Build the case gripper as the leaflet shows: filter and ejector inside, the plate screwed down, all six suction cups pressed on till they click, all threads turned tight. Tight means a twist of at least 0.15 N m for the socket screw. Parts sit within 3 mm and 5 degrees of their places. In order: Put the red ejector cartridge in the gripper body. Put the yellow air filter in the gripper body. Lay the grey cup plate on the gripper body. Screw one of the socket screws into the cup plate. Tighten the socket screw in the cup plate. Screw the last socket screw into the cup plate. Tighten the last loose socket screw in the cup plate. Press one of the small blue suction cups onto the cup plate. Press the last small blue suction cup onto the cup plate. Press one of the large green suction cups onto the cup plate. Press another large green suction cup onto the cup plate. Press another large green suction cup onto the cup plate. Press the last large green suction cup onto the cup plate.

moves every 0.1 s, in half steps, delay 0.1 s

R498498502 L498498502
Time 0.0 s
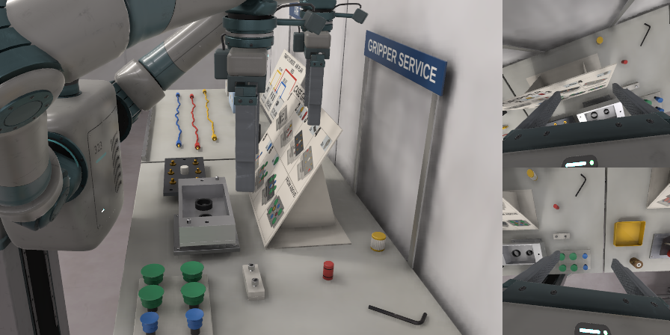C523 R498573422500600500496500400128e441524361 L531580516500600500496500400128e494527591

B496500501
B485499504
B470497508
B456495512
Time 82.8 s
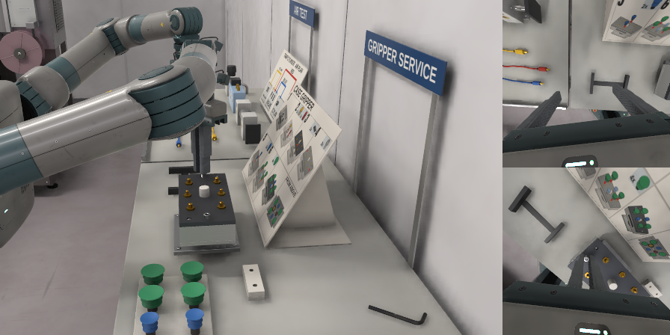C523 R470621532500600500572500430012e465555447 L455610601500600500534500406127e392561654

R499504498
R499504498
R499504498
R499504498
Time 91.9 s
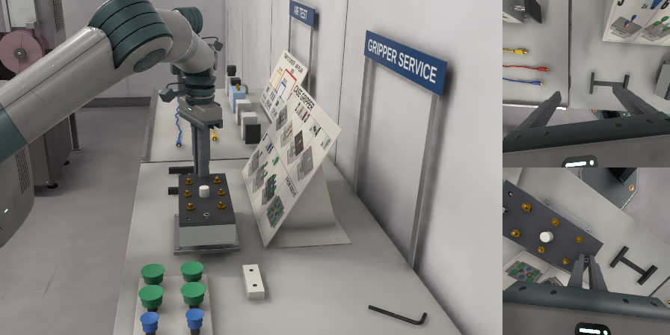C523 R470622532500600501456499590012e451529453 L455610601499600500534500406127e392561654

R500498498500648500500
R500498498500648500500
R500498498500648500500e442454551
R500498498498648500500
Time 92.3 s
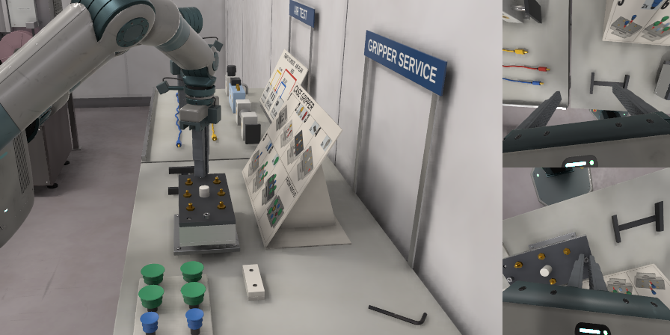C523 R470622532500600501528499596012e444521458 L455610601499600500534500406127e392561654

R500498498498646500500
R500498498498610500500
R500498498499566498500
hold
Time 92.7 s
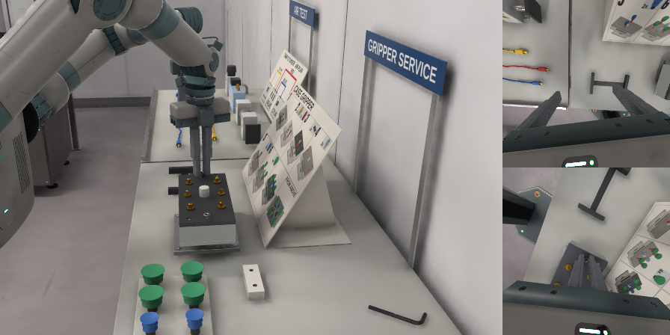C523 R470623532500600501593500537012e434514466 L455610601499600500534500406127e392561654

hold
hold
hold
R499498498500500500500
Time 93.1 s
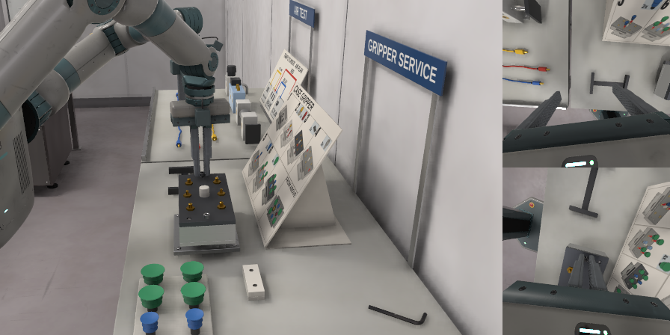C523 R470623532500600500597500526012e432513468 L455610601500600500534500406127e392561654

hold
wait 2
R499498498500500500500
hold
hold
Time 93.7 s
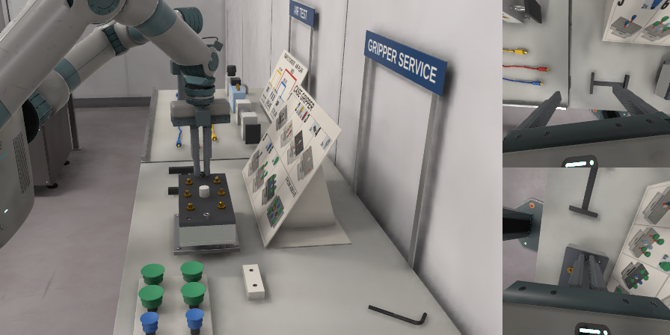C523 R470623532500600500597500525012e432513468 L455610601499600500534500406127e392561654

hold
R497498497500450498510e552532459
R499498498500404498500e578554435
R501498496500368498500
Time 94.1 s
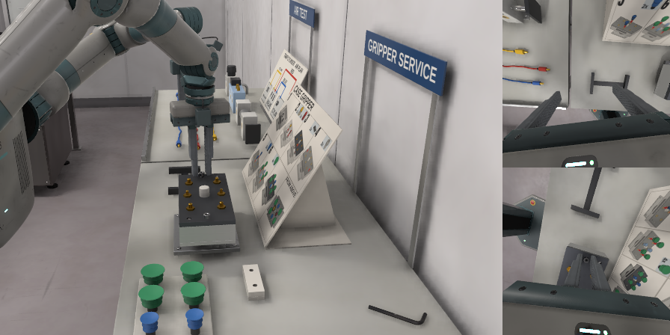C523 R470622533500600500593500537022e433514467 L455610601500600500534500406127e392561654

R503498495500360498500
R500498498500358498500
R496498501500356500500
R496498499500356500500
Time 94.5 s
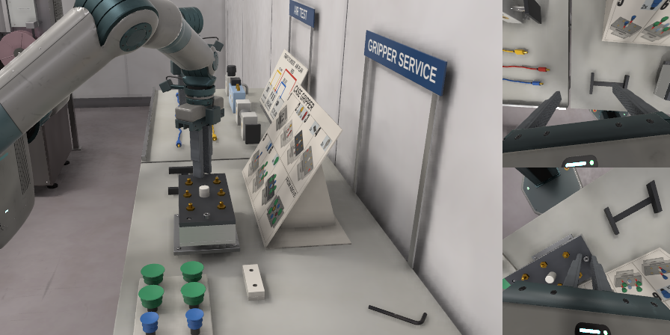C523 R471622532501600501549499587022e445523456 L456610601499600500534500406127e392561654

R499498498500356500500
R499498498500356498500
R499498498500356498500e537552485
R496498499500356498500
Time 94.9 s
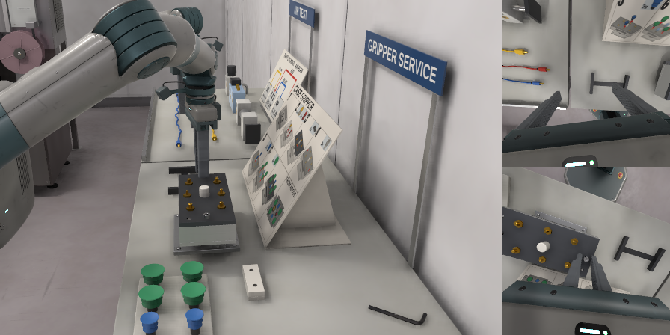C523 R470622532500600501460499592022e453532451 L455610601500600500534500406127e392561654

R499498498500356500500
R499498498500356500500
R499500498500356500500e526552494
R499498498500356498500
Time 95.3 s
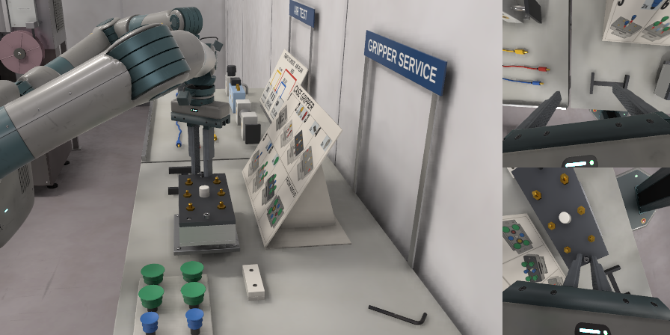C523 R470622532500600501410500543022e459540448 L455610601500600500534500406127e392561654

R496498499500354498500
R496498499499354498500
R497500497498356500500
R499498498498356500500e518544502
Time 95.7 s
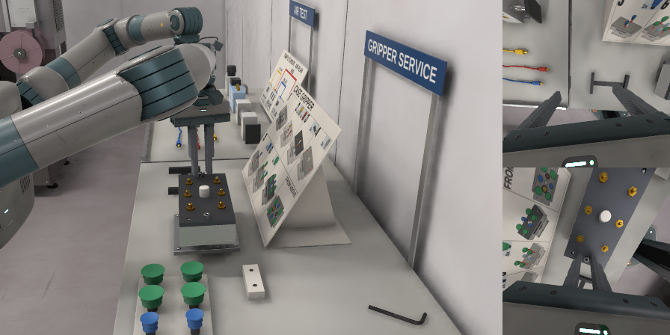C523 R470622532501600501411501454022e462548447 L455610601500600500534500406127e392561654

R499498498500356500500
R499498498500358498500
R499498498500360498500e508524502
R499498498499360498500
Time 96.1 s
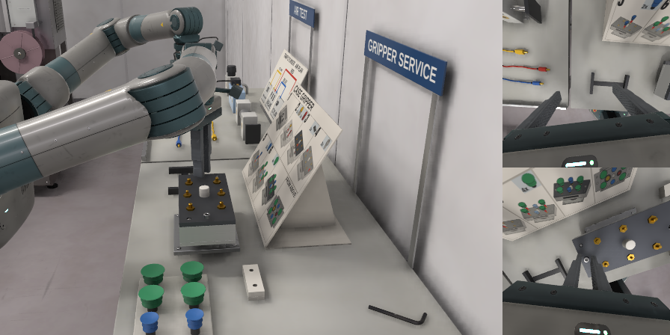C523 R470622532500600501471501404022e465555447 L455610601500600500534500406127e392561654

R496498499499358498500e505518505
R496498499498356500500
R497498497498360500500
R499498498500396500500
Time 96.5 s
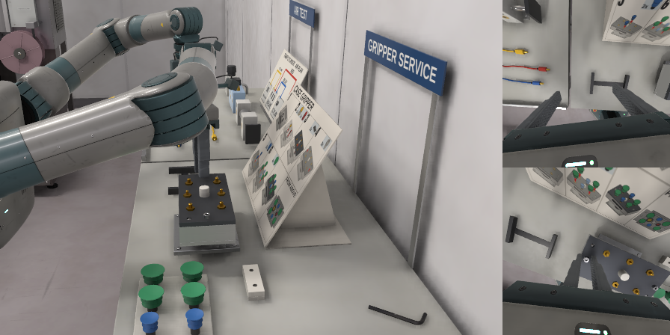C523 R470622532500600501549500413022e466558447 L455610601500600500534500406127e392561654

R499500498500446500478
R499500498500518500500
R499498498500580500500e493478502
R499498498500622500500
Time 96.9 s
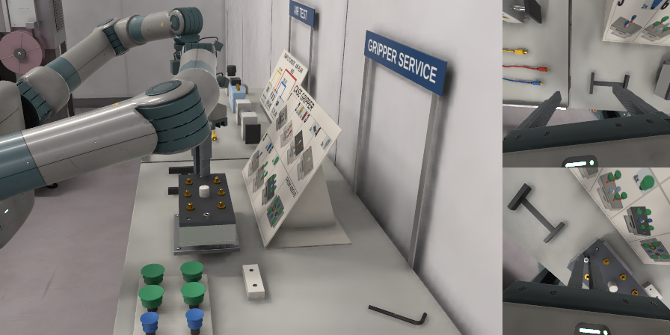C523 R470622532500600501569500428012e467561447 L455610601499600500534500406127e392561654

R499498498500642500500
R499498498500646500500
R499498498500648500500
R499498498502648500500e487462503
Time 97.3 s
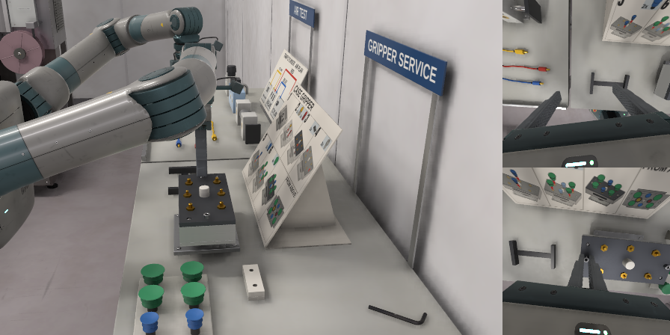C523 R470622532500600500499500400011e465556447 L455610601499600500534500406127e392561654

R499498498502648500500
R499498498502648500500
R499498498500648500500
R499498498500648500500e479456511
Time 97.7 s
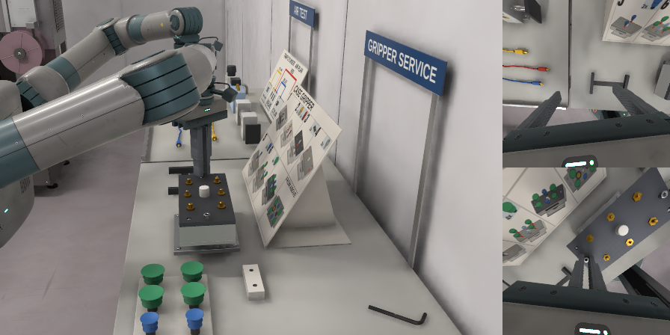C523 R470622532500600501425501434011e463550447 L455610601500600500534500406127e392561654

R498498500500648500500
R498498500502648500500
R499498498502648500500
R499498498502648500500e471452515
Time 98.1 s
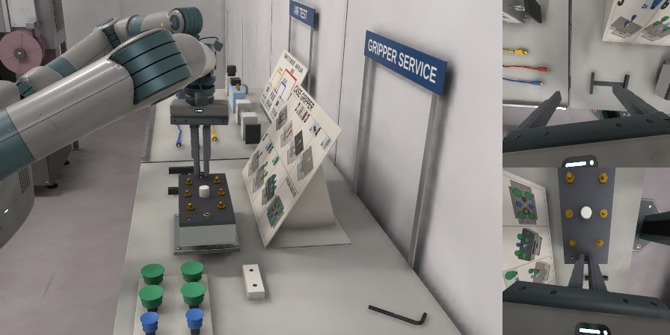C523 R470622532500600501401500511010e459542448 L455610601499600500534500406127e392561654

R499498498500648500500
R499498498500648500500
R499498498500648500500
R499498498500648500500e462450530
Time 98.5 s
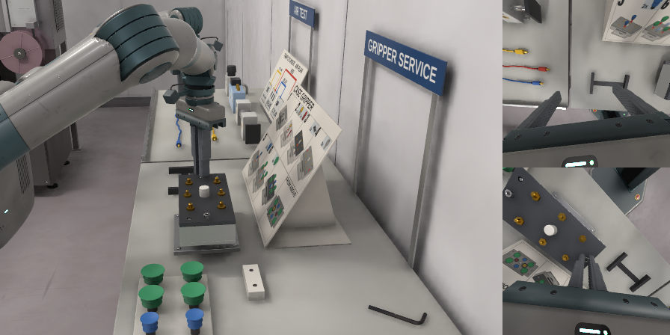C523 R470622532500600501441499581010e454534450 L455610601499600500534500406127e392561654

R499498498500648500500
R499498498500648500500
R499498498500646500500
R499498498500646500500e449454545
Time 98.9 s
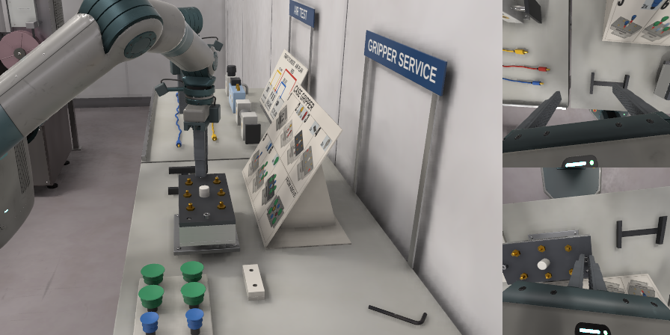C523 R470622532500600501521499598010e448525455 L455610601499600500534500406127e392561654

R499498498500646500500
R499498498500648500500
R499498498500648502500
R499498498500648502500
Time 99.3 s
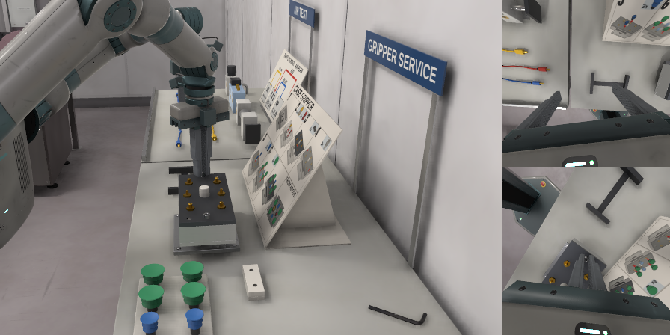C523 R470623532500600501586499551010e439517461 L455610601499600500534500406127e392561654

R499498498500642502500
R499498498500606500500
R499498498498560500500
hold
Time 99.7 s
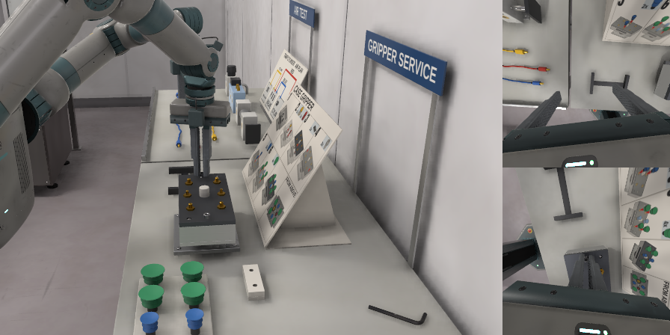C523 R470623532500600501599500485010e430512469 L455610601499600500534500406127e392561654

hold
hold
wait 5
R499496496500454498511
R499496498500408498500
